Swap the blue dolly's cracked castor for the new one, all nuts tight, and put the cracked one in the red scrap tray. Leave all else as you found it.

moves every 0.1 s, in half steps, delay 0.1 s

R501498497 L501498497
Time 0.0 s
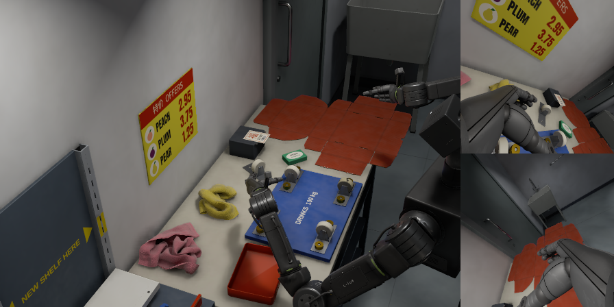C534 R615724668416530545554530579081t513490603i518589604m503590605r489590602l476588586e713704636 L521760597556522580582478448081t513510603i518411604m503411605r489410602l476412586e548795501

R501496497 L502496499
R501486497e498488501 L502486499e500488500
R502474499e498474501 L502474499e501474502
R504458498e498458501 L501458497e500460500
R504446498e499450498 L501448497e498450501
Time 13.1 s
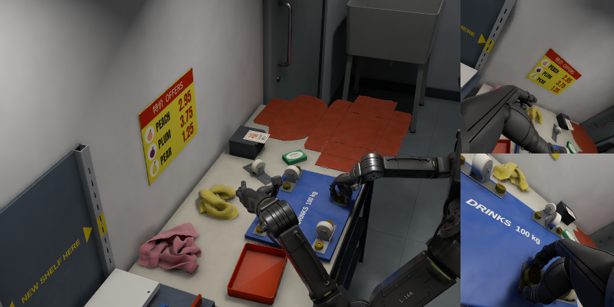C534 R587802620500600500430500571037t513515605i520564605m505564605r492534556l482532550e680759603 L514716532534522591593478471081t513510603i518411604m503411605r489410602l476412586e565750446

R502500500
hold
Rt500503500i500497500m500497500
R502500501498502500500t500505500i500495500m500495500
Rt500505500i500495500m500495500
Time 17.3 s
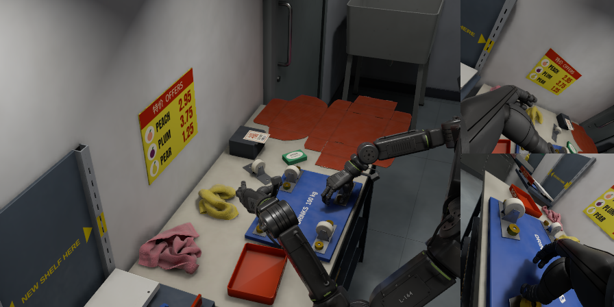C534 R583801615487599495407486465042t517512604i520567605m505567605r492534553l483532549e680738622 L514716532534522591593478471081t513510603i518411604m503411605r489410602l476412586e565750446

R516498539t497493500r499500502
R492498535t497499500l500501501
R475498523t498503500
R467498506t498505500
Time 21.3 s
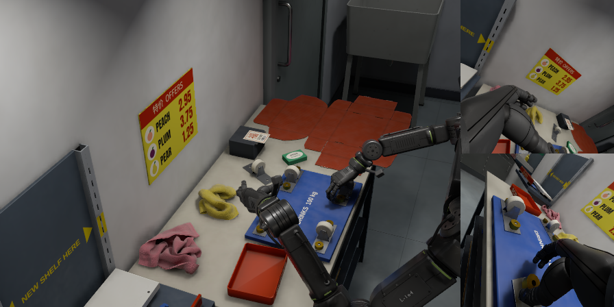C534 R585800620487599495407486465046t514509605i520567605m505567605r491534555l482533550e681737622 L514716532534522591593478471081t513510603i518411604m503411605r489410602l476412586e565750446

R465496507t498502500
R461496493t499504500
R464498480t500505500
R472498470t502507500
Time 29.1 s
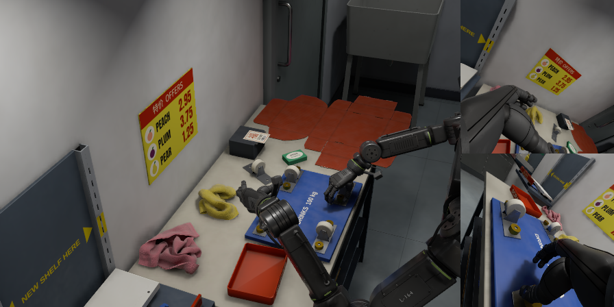C534 R585800616489599496407488465043t515512604i520567605m505568606r492534555l482533550e681735623 L514716532534522591593478471081t513510603i518411604m503411605r489410602l476412586e565750446

R515504529509500477500t497499500
R508500515t498501500
Rt499501500
hold
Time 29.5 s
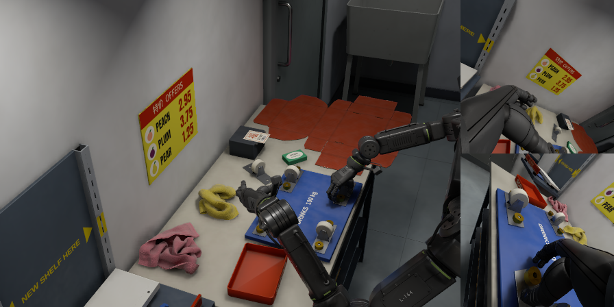C534 R587801620499600500406499465044t513511604i520567605m505568606r492534555l482533550e679734624 L514716532534522591593478471081t513510603i518411604m503411605r489410602l476412586e565750446

hold
Rt500503500i500497500m500497500
R502500500500502500500t500505500i500495500m500495500
Rt500505500m500495500
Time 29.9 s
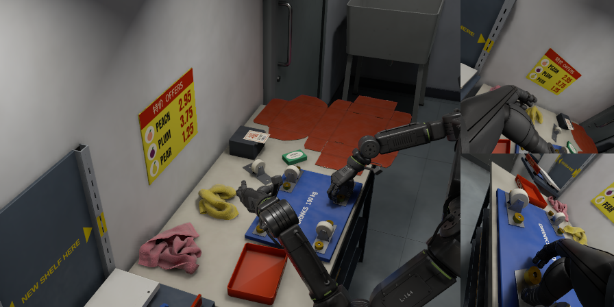C534 R587801620499600500406499465039t513513604i520565605m505565606r492534555l482533550e679734624 L514716532534522591593478471081t513510603i518411604m503411605r489410602l476412586e565750446

R502498500500500500500t500504500i500496500m500494500
Rt500504500i500496500m500494500
Rt500504500i500496500m500494500
Rt500504500i500496500m500494500
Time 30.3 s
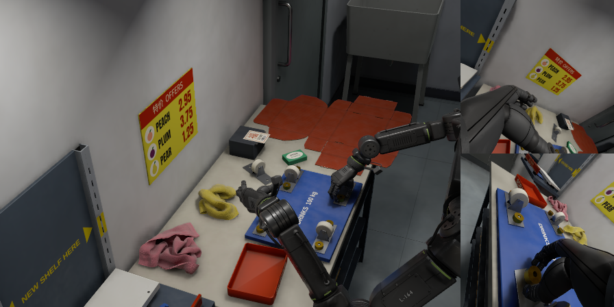C534 R587801620499600499406499466027t513519604i520559605m505557606r492534555l482533550e679734624 L514716532534522591593478471081t513510603i518411604m503411605r489410602l476412586e565750446

Rt500504500i500496500m500494499
Rt500504500i500496500m500499499
Rt500499500i500496500
Rt500502499i499500500m500497499
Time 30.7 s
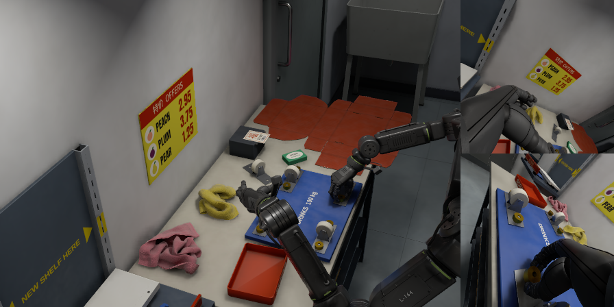C534 R587801620499600499406499465023t513520605i520556605m505556605r492534555l482533550e679734624 L514716532534522591593478471081t513510603i518411604m503411605r489410602l476412586e565750446

R501500498502492500500t500507498i499498499m500494498r500500499l501500499
R502500500501456498500t500509498i499497499r500500497l501500498
R501498498500420500500t500509498i500496499
R501494498498426500500t500509498i500495499m500494498r500500498l500500498
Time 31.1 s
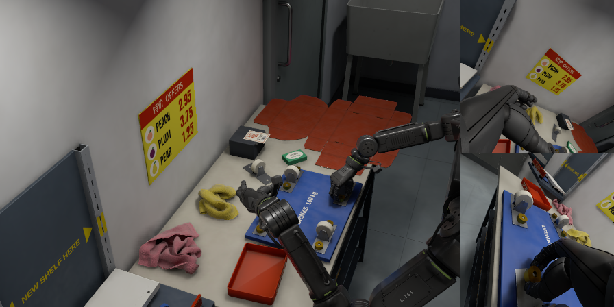C534 R587801620500600500420500440021t513522604i520556605m505556605r492534553l483533548e676736624 L514716532534522591593478471081t513510603i518411604m503411605r489410602l476412586e565750446

R501492498499456502500t500510498m500492498r500500498l500500498
R501490498t501512497i499494498m499492497r500500498
R501490498t501511498i499496499m499493498r500500498l500500498
R501490498t501508498i499497499m500494498r500500498
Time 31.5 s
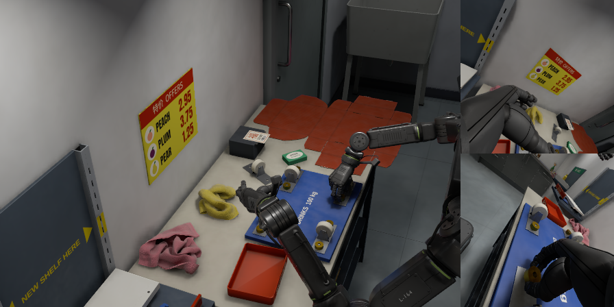C534 R587800620499600500427499431021t513522604i520555605m505555605r492533551l482533546e673737624 L514716532534522591593478471081t513510603i518411604m503411605r489410602l476412586e565750446

Rm500494498r500500498l500501498
Rr500501498
Rl500501498
hold
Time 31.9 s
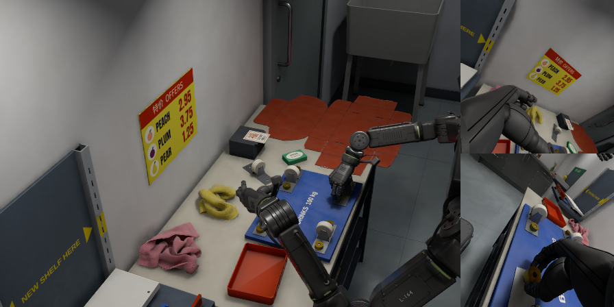C534 R587799620499600500427499431021t513521604i520555605m505555605r492534548l482534544e673736624 L514716532534522591593478471081t513510603i518411604m503411605r489410602l476412586e565750446

hold
R502494500t500509498r499501499
R502490500
R500482500500502500500
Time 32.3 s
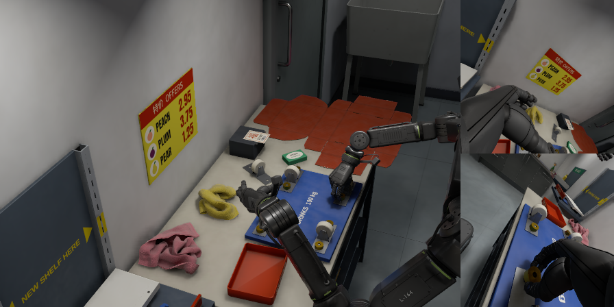C534 R587799620499600500427499431021t513521604i520555605m505555605r491535548l482535543e673736624 L514716532534522591593478471081t513510603i518411604m503411605r489410602l476412586e565750446

R500476500500504500500
R494478501500512500500
R488484503500520500500
R483494506500532500500
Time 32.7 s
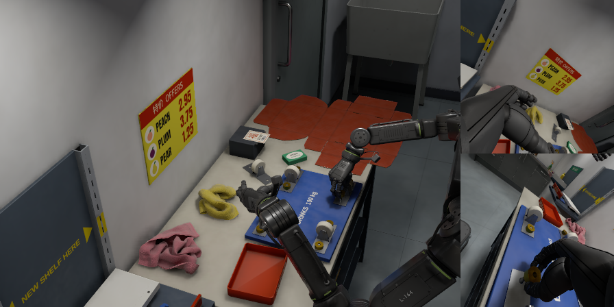C534 R586795621500600500422499438021t513521604i520555605m505555605r491535547l482535543e673735625 L514716532534522591593478471081t513510603i518411604m503411605r489410602l476412586e565750446

R480500509500538500500
R478504510500542500500
R478506510500544500500
R476506510500544500500
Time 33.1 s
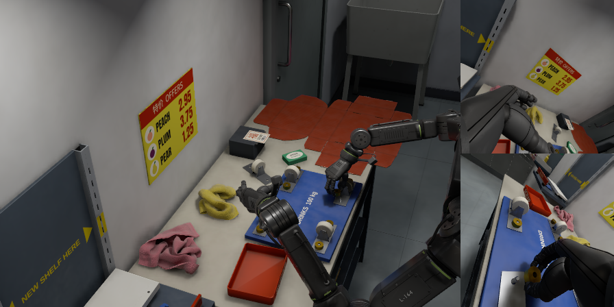C534 R582796623500600499409500459021t513521604i520555605m505555605r491535547l482535543e674735625 L514716532534522591593478471081t513510603i518411604m503411605r489410602l476412586e565750446

R476506510500544502500t499511497m500493497r500501499l500501500
R476506510502544501500t500512497i500496499m500492497
R478508510502546500500t500513497i500495499
R477506508502546500500
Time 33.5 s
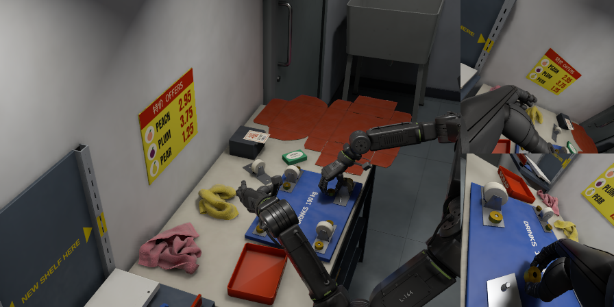C534 R578798625500600500402500482021t512522604i520555605m505555605r491536547l481536543e673737624 L514716532534522591593478471081t513510603i518411604m503411605r489410602l476412586e565750446

R476506510500544500500i499496499
R476506510500544502500
R478508510500544502500
R481508507502538500500
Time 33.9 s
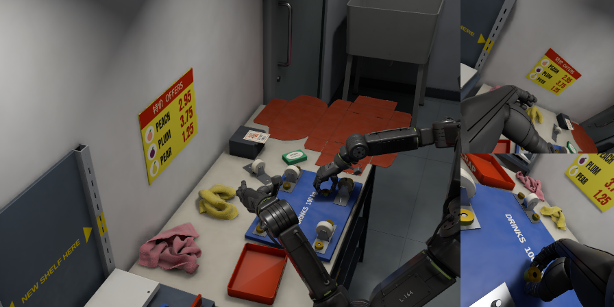C534 R573799627500600499401500512021t512522604i520555605m505555605r491536547l481536543e670741621 L514716532534522591593478471081t513510603i518411604m503411605r489410602l476412586e565750446

R485510506502530500500
R491514504500520500500
R494516501500512500500t500509498i500498500m500494498
R500514500
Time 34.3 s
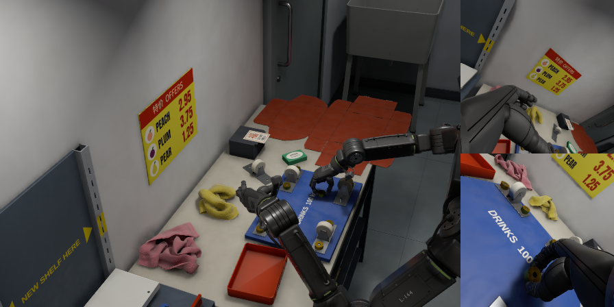C534 R571802628500600500403500524021t512522604i520555605m505555605r491536547l481536543e668745619 L514716532534522591593478471081t513510603i518411604m503411605r489410602l476412586e565750446

R501510498
Rm499493497
hold
hold
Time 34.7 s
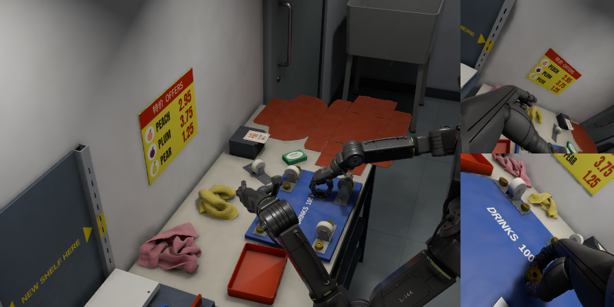C534 R571803628500600500403500524021t512521604i520555605m505555605r491536547l481536543e668746618 L514716532534522591593478471081t513510603i518411604m503411605r489410602l476412586e565750446

Rt500505499i500499500m500497499
R502500500500502500500t500501500i500501500m501500500
Rt500499500m501501500
R502498500500500500500t500498500i500502500m500502500
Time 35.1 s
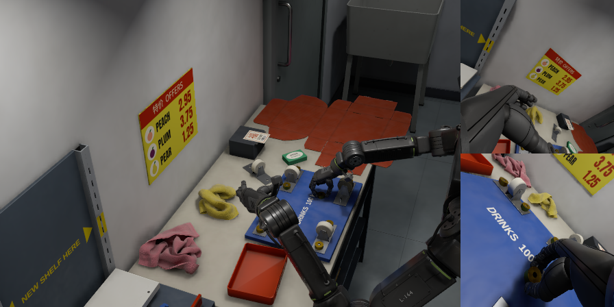C534 R571803628500600500403500525023t512520605i520556605m505556605r491536547l481536543e668746618 L514716532534522591593478471081t513510603i518411604m503411605r489410602l476412586e565750446

R501490498t500498500i500502500m500502500
R500480498t500497500i500503500m500503500
R500458500500502500500t500495500i500507500m500507500r500499503l501498502
R502440500500508500500l500499502
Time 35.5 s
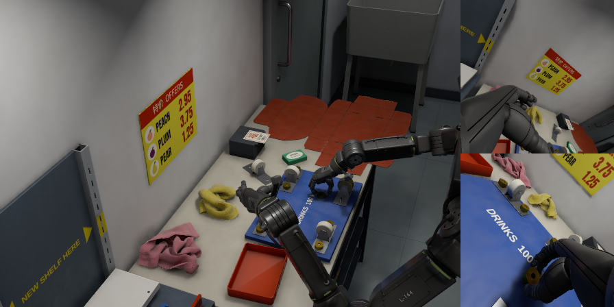C534 R571800628500600500403500524031t512517605i520560605m505560605r491536548l482535543e668745619 L514716532534522591593478471081t513510603i518411604m503411605r489410602l476412586e565750446

R509428502500516500500r500499506l500499503
R516426508500524500500r500499504l500499502
R529440516500532502500r500500503l501498503
R541458523500538500500r500500502l501499503
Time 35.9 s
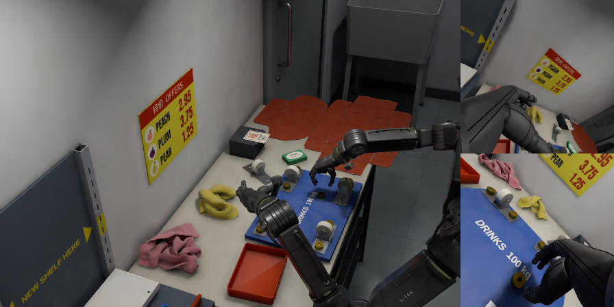C534 R573788629500600500407500537037t512514604i520564605m505564605r491534553l482533547e671741622 L514716532534522591593478471081t513510603i518411604m503411605r489410602l476412586e565750446

R552480528500542500500l501499502
R560494533500544500500r500500502l500500502
R562500536502544500500
R562502536502544500500
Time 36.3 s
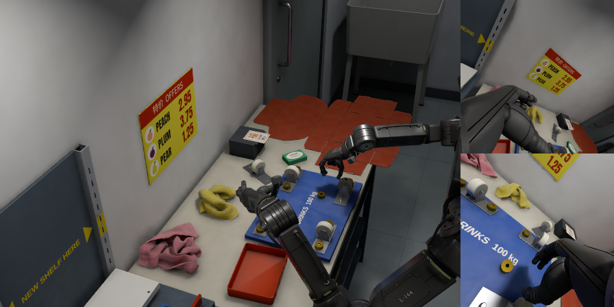C534 R583786635499600500420500559038t512514604i520564605m505564605r491534555l482532549e678738622 L514716532534522591593478471081t513510603i518411604m503411605r489410602l476412586e565750446

R563502538501544498500
R562504536500544498500e532480504
R558502533500540500500r500499500
R552502528500536500500
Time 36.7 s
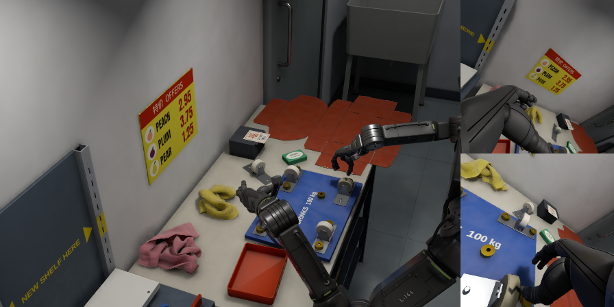C534 R593787641500600499438500578038t512514604i520564605m505564605r491534556l482532550e684735623 L514716532534522591593478471081t513510603i518411604m503411605r489410602l476412586e565751446

R541500523502528500500
R531500515501520498500
hold
R506500501500504500500
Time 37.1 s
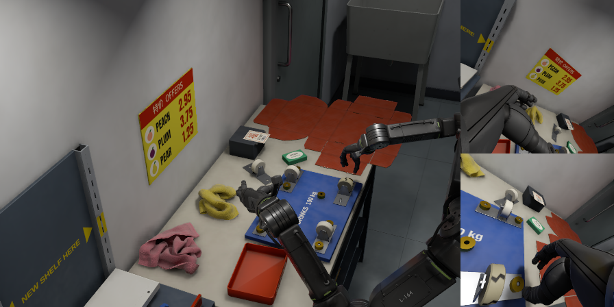C534 R599787645500600500449500586038t512514604i520564605m505564605r492533556l482532550e687733623 L514716532534522591593478471081t513510603i518411604m503411605r489410602l476412586e565751446

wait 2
R502498500
hold
R502506500
R501518498
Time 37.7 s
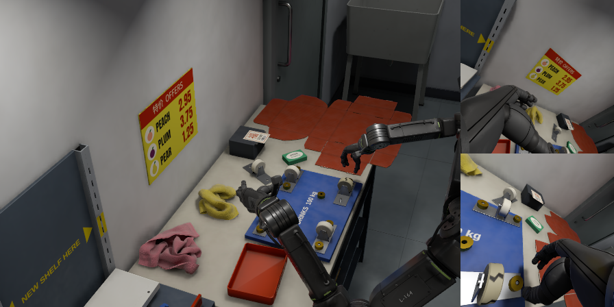C534 R599787645500600500449500586038t512514604i520564605m505564605r492533556l482532550e687733623 L514716532534522591593478471081t513510603i518411604m503411605r489410602l476412586e565751446

R501538498
R501554498
R501560498
R501556498
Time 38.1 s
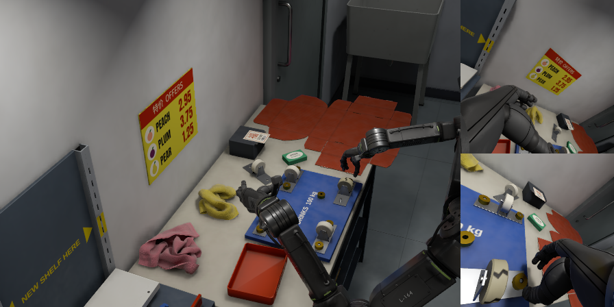C534 R599794645500600500449500586038t512514604i520564605m505564605r492533556l482532550e686738620 L514716532534522591593478471081t513510603i518411604m503411605r489410602l476412586e565751446

R501544498
R501528498
hold
R501504498
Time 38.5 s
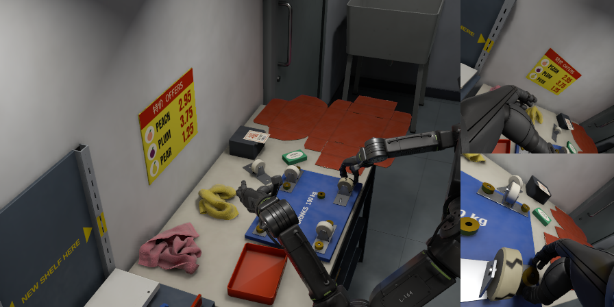C534 R599802645500600500449500586038t512514604i520564605m505564605r492533556l482532550e686741618 L514716532534522591593478471081t513510603i518411604m503411605r489410602l476412586e565751446

hold
hold
hold
R502498500500502500500t500505500i500495500m500495500
hold
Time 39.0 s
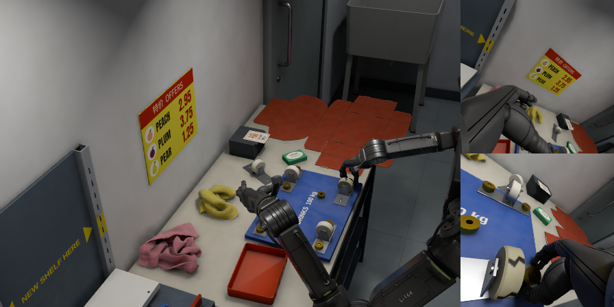C534 R599802645500600500450500586035t512515605i520563605m505563606r492533556l482532550e685741618 L514716532534522591593478471081t513510603i518411604m503411605r489410602l476412586e565751446

Rt500505500i500495500m500494500
R500498498500498500500t500504500i500494500m500494500
Rt500504500i500495500m500494500
Rt500504500i500494500m500494500
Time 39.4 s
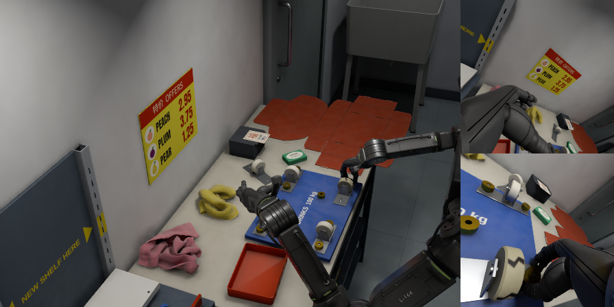C534 R599802645500600500449500586023t512520605i520556606m505556606r492533556l482532550e685742618 L514716532534522591593478471081t513510603i518411604m503411605r489410602l476412586e565751446

Rt500501500i499499500m500499500
R501498498500494500500t501511497i499495498m500495497r500500499
R501498498500462500500t502521493i498490496m499490495r500500497l501501498
R501500498500424500500t503527490i498487495m499487494
R501498498500396500500i498487496r500500497l501500498
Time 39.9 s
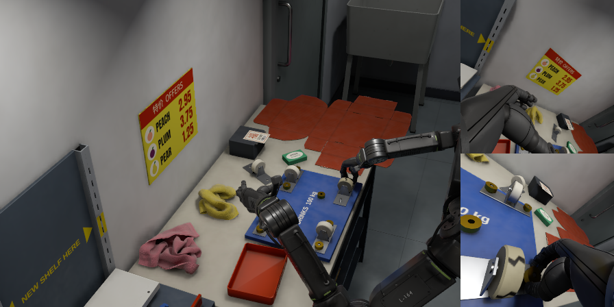C534 R599802645500600500439501579019t513522604i520555605m505554605r492533554l482533548e687737621 L514716532534522591593478471081t513510603i518411604m503411605r489410602l476412586e565751446

R501498496498388500500i499485495l500500498
R501498496498394500500t499524491r500500498l500500498
R501498498500404502500i498484495r500500498l500500498
R502496500501424504500e481478513
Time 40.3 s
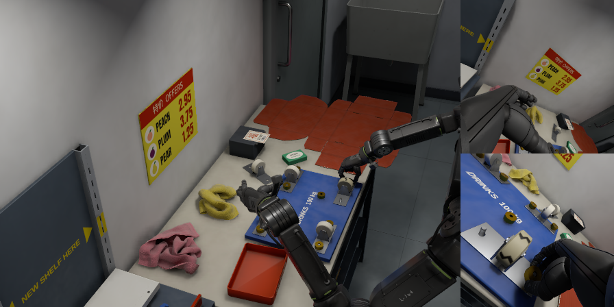C534 R599802645502600499404502526018t512523604i521555605m504554605r492533551l482533546e686724627 L514716532534523591593478471081t513510603i518411604m503411605r489410602l476412586e565751446

R502496500500452502500i497486496r500500498l500501498
hold
hold
Ri498485495r500501499l500501499
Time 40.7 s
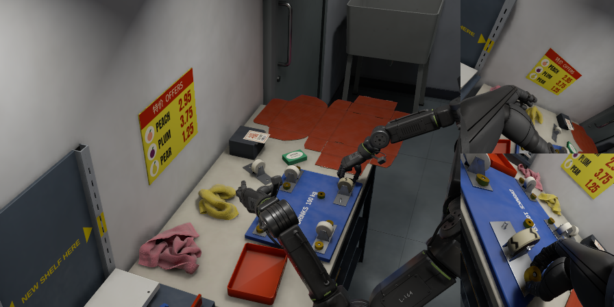C534 R599802645500600500400500499019t512523604i520555606m504554605r492533549l482534544e684723628 L514716532534522591593478471081t513510603i518411604m503411605r489410602l476412586e565750446

hold
Rt501514496i499492498m500493498
R501498498500502500500t500501500i500499500m500499500r500499501l500499500
R497496505501508504500t500499500i500501500m500501500
R484496518501522512500t500499500i500502500m500501500
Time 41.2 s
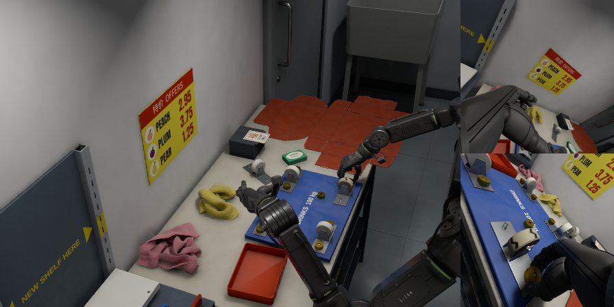C534 R598802646499600500400499502023t512520605i520556606m504555605r492533549l482534543e684723628 L514716532534522591593478471081t513510603i518411604m503411605r489410602l476412586e565750446

R472494528502534518500t500499500i500502500m500502500
R464492528503540522500t499500500i500503500m500503500
R461492516503536520500t500497499i500507500m500508500r500500501l500500502
R460494504503528514500t502494499i500509500m500510500r500500503
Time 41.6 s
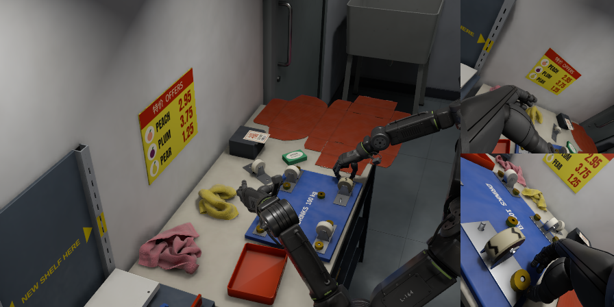C534 R592801650488599502403488523035t510514604i520562606m504561605r492533550l481534544e684725627 L514716532534523591593478471081t513510603i518411604m503411605r489410602l476412586e565750446

R465496490502518508500t503494499m501508500
R474498478l501499504
R490498467t505498500r500501503
R509500461t506497501m500501500l501499503
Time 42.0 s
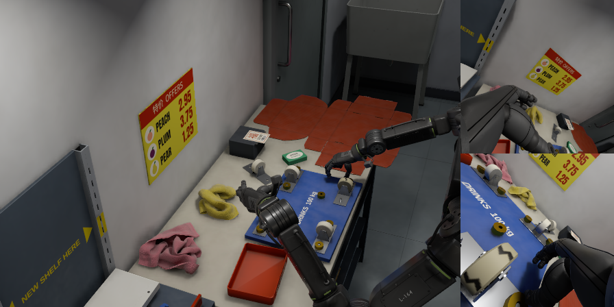C534 R588801648486599504405486528041t510513603i520567606m505567605r492533553l482533548e683730625 L514716532534522591593478471081t513510603i518411604m503411605r489410602l476412586e565750446

R526500463r500501503
R542502471t505493501l500500501
R549502488t501490501r500500501
R546500509
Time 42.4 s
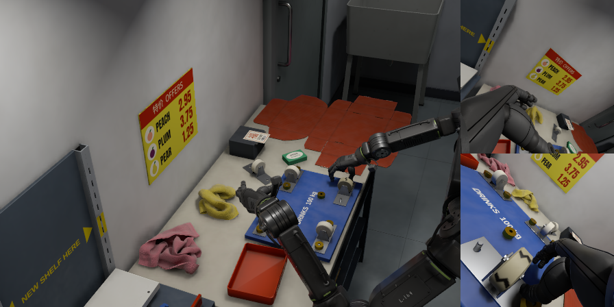C534 R593801643486599504405486529043t518512605i520567606m505567605r492534555l482533550e688728625 L514716532534522591593478471081t513510603i518411604m503411605r489410602l476412586e565750446

R531500525t496494500
R510498533t496499500
R489498530t497503500
R473496523t498504500
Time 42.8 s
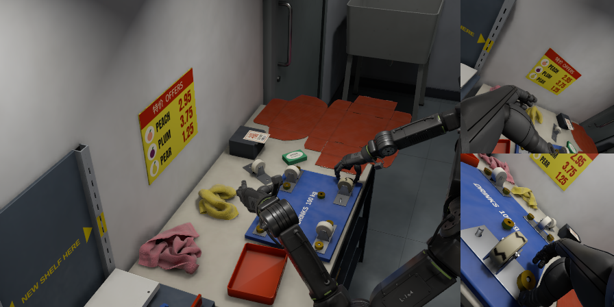C534 R596801649486599504405486529047t514507605i520567606m505567605r492534556l482533550e688724626 L514716532534522591593478471081t513510603i518411604m503411605r489410602l476412586e565750446

R466498513t499504500
R461498501t500506500
R464498488t503507500
R471498476t504507500
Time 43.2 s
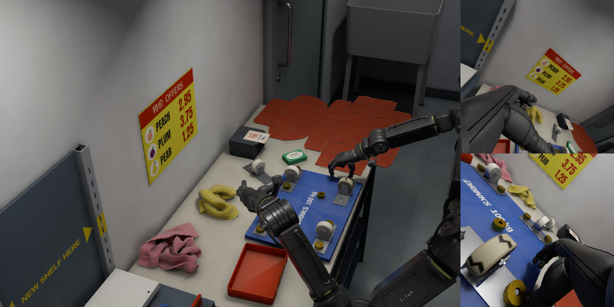C534 R590801650486599504405486528045t508510604i520567606m505567605r492534556l482533550e683728626 L514716533534523591593478471081t513510603i518411604m503411605r489410602l476412586e565750446

R487498466t507505500
R506498459
R526498463t506498500
R540498472
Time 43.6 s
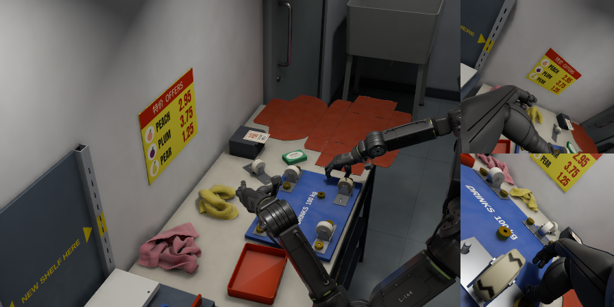C534 R589800645486599504405486528036t515519604i520567606m505567605r492534556l482533550e685730625 L514716532534522591593478471081t513510603i518411604m503411605r489410602l476412586e565750446

R547498490t501493501
R544500510t498492501
R531500527t497492501
R511500534t494494500
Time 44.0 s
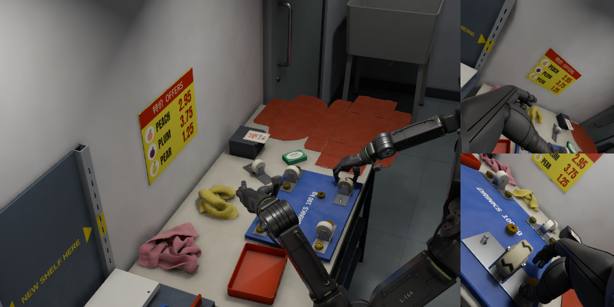C534 R596800645486599504405486529043t518511605i520567606m505567605r492534556l482533550e689724626 L514716532534522591593478471081t513510603i518411604m503411605r489410602l476412586e565750446

R490498535t494497500
R472496528t494499500
R469496518t495502500
R477496508t497504500
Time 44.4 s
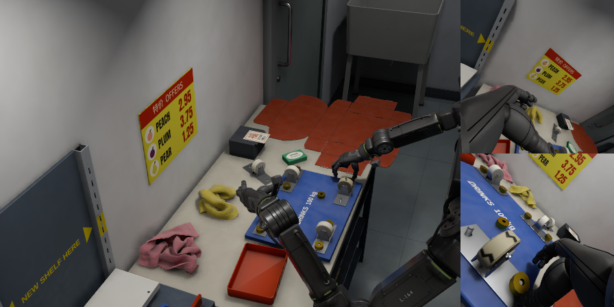C534 R593800651486599504405486529049t510505605i520567606m505567605r492534556l482533550e685725626 L514716532534522591593478471081t513510603i518411604m503411605r489410602l476412586e565750446

Rt500506500
Rt502506500
R501498498t503505500
Rt503504500
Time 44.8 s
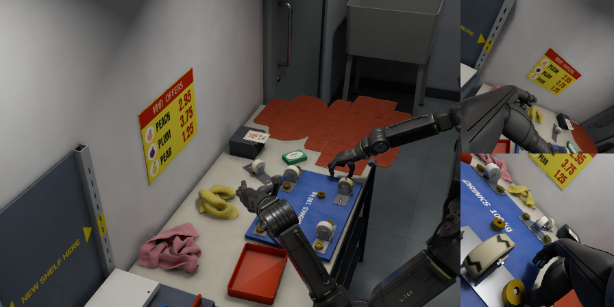C534 R592800651486599504405486528043t510512604i520567606m505567605r492534556l482533550e684726626 L514716532534522591593478471081t513510603i518411604m503411605r489410602l476412586e565750446

R497498495
R483498490t503502500
R475498482t504501500
R477498473
R489498466t506499500
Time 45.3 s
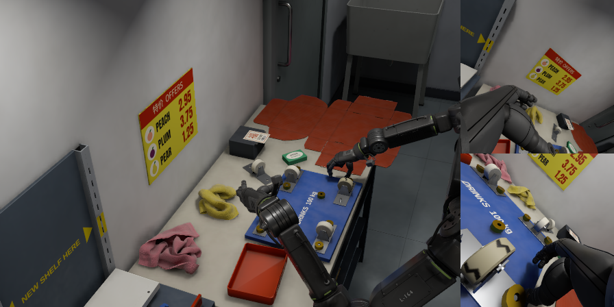C534 R589800650486599504405486528040t510515604i520567606m505567605r492534556l482533550e683729626 L514716532534523591593478471081t513510603i518411604m503411605r489410602l476412586e565750446

R507498461
R526498465t504496500
R541500475t502494500
R547500490t500493500
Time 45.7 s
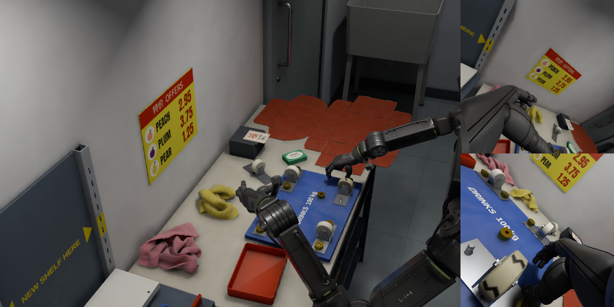C534 R590800644486599504405486529038t516517604i520567606m505567605r492534556l482533550e686728625 L514716532534522591593478471081t513510603i518411604m503411605r489410602l476412586e565750446

R544500512t498493501
R529498526t496494501
R509496535
R489498532t495499500
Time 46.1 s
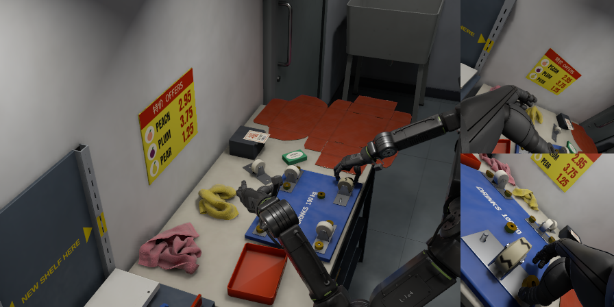C534 R596800646486599504405486529046t515509605i520567606m505567605r492534556l482533550e688723626 L514716532534522591593478471081t513510603i518411604m503411605r489410602l476412586e565750446

R473498523t498502500
R466498513t498504500
R462496503t500507500
R464498488t502508500
